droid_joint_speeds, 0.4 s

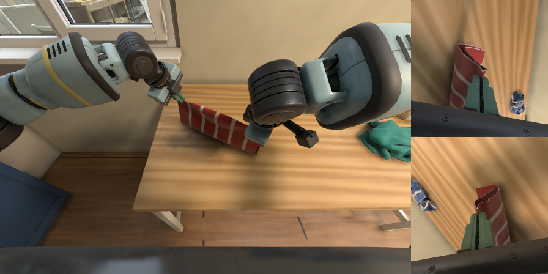R joints 142 32 -103 124 77 -96 32, 483 -160 956, 45 -28 -85, -72 45 -53, 2. L joints 121 32 -82 94 74 -70 -59, 637 91 955, 45 -29 -84, 71 -45 54, 2. Torso joints 351. Base. Head 0 50. Camera 210 0 1248, 64 0 -77, 0 -100 0

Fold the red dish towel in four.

[-0.07, -0.12, -0.07, 0.15, -0.07, 0.00, 0.30, 1.00, -0.07, 0.20, -0.08, 0.30, -0.11, 0.11, 0.15, 1.00, 0.002, 0.000, 0.000, 0.000, 0.00, 0.00]
